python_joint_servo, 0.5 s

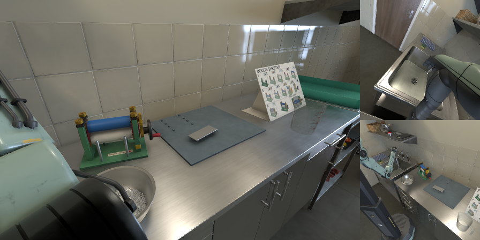R joints 13 20 111 36 -109 -44, 588 9 251, -1 2 -100, 64 77 1, 115, tips 19 -35 135, 27 145 136, 5 146 136, -16 146 131. Torso joints 844. Base. Camera 142 3 448, 34 -83 -45, -93 -37 -2
arm.servo_j([0.225, 0.357, 1.943, 0.624, -1.909, -0.766])
arm.gripper.move(0.115)
arm.move_thumb(0.019, -0.035, 0.135)
arm.move_index(0.027, 0.145, 0.136)
arm.move_middle(0.005, 0.146, 0.136)
arm.move_ring(-0.016, 0.146, 0.131)
torso.move(0.844)
base.move(0.000, 0.000, 0.000)

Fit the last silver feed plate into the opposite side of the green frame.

arm.servo_j([0.368, 0.458, 1.841, 0.448, -1.913, -0.484])
arm.move_index(0.027, 0.145, 0.135)
arm.move_middle(0.005, 0.147, 0.136)
arm.move_ring(-0.016, 0.147, 0.131)
